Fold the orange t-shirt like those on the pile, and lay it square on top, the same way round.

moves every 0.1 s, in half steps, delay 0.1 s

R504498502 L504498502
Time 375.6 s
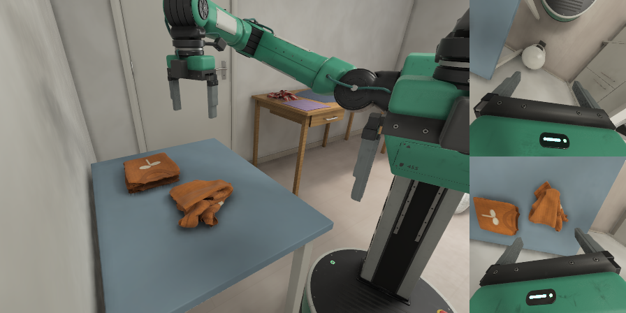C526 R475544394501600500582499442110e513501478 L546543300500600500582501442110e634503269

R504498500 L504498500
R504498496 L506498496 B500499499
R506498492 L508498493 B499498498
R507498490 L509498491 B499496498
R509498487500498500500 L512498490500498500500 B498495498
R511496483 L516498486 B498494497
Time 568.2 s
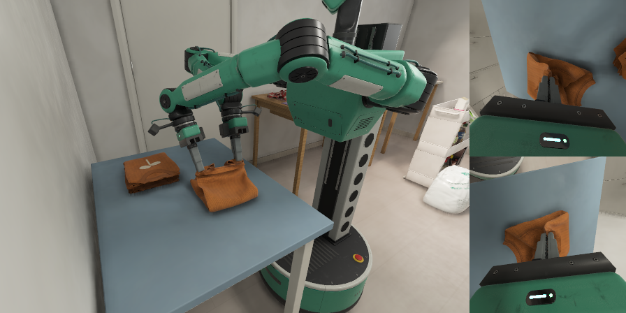C526 R503592422515589457543455422003e459522527 L473591406532589467461544581002e535508384

R496530516495500497500 L496530516494500499500
R497528514496500498500 L496528512495502497500
R496528512496500498500 L496528512
R496526509496500498500 L497526510496500498500
R498520508 L498520508
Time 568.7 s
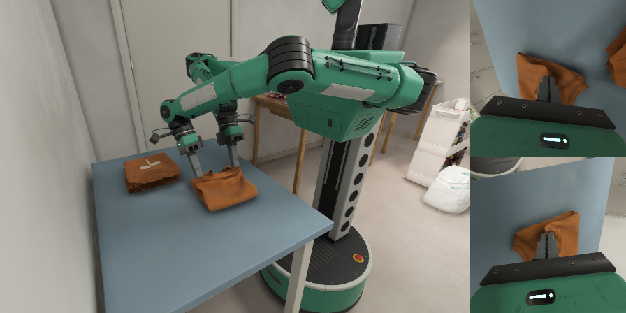C526 R501600426518587454542451424003e458528535 L471600411533587463463548579002e530515391

R502510505498500499500 L502510505
hold
R503500499
hold
hold
hold
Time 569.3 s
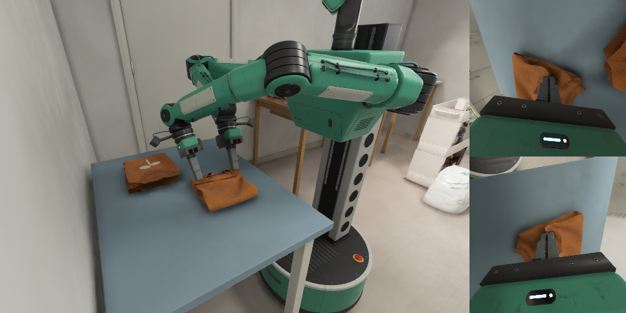C526 R501602427519586453541449424003e458530537 L471602412534586462463549579002e529518393

R504498497 L504498497
hold
R504498497
hold
L503498499
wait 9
R501498503 L501498503
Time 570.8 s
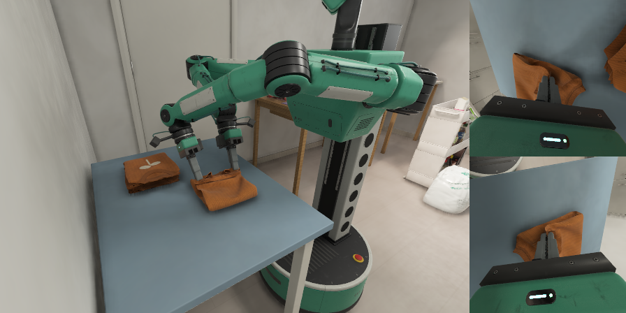C526 R501602426519586453541449424003e458530536 L471602411534586462463549579002e529518392

R500496509 L499496506
R498494513 L497494510
R496494512 L496494512
R497496510 L496496512
R500496509 L497496510
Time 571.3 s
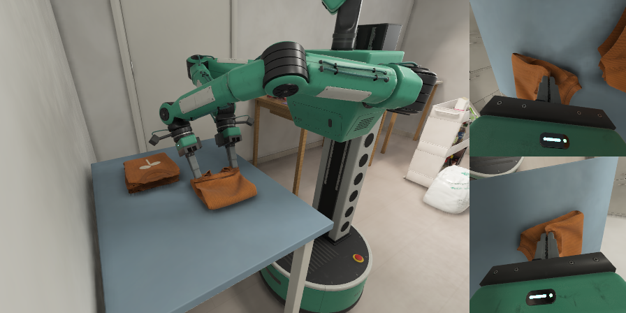C526 R500602429519586453541449424003e458530539 L470601413534586462463549579002e529518394

R500500509 L499500506e496518504
R499504506 L500504504e496526498
R500510504 L500510504
R500514504 L500514504
R502514505 L502514505
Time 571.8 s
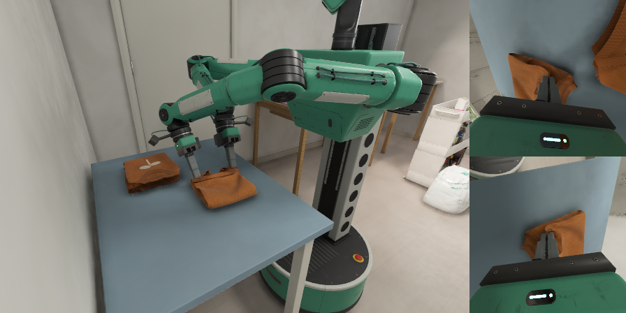C526 R499603430519586453541449424003e459531541 L469603415534586462462549579002e528521395

R502512505 L501510503
L502504501
hold
R503498499
hold
hold
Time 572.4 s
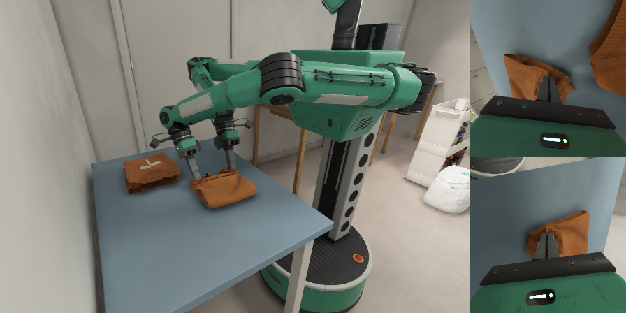C526 R499605431519586453541449424003e459532542 L468605416534586462463549579002e527523396

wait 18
R504498497500500500507 L504496497500500500510
R505496494500500500517 L505494494500500500518
R506494492e498492490 L506494492
R507492490502500501510 L507494490500500500510
R508492488503500504500 L508492488502500501500
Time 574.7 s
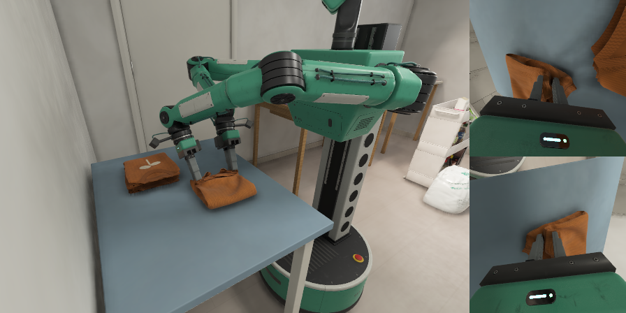C526 R499605430519586453541449424029e458532541 L469604415534586462463549579029e528523395

R509494487506500505510 L510492489507500504510
R509494487512500508500 L513494488512500508500
R511492483517500511510 L513494487517498511510
R509492482520502514500 L513494487521498513500
R508494484521502515510 L513494488523498512510
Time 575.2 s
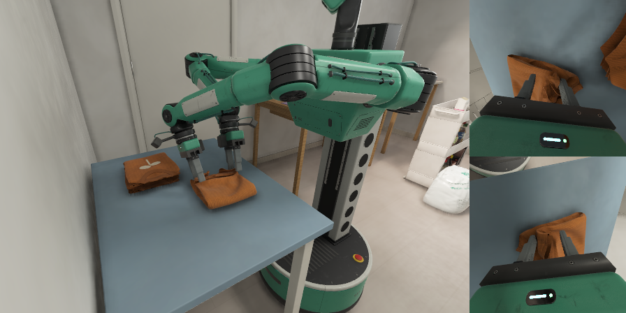C526 R501603427512592462544460420050e458527531 L471603412529591471459539583050e531519386

R507496490524502514500 L511496492525498513500
R504498491524502514500e510468431 L510498494524498514500
R501502494525502517500e514470428 L508502497526498515500
R497506496527502518500 L508506502528498516500
R497508496524500514500 L506508505524498514500
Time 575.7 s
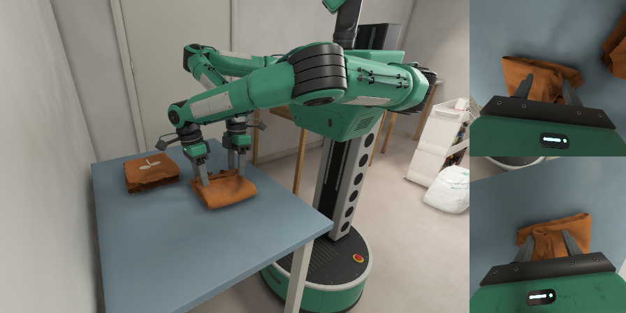C526 R501603424498599483547486413060e460519513 L473603410516598494455513588060e539518370

R498508499519500512500 L504506504519498512500
R496504504512502508500 L501504507512500508497
R495500511505500503497 L499502511
R494498517500500500508 L495500518
R491498522e495496522 L491498522
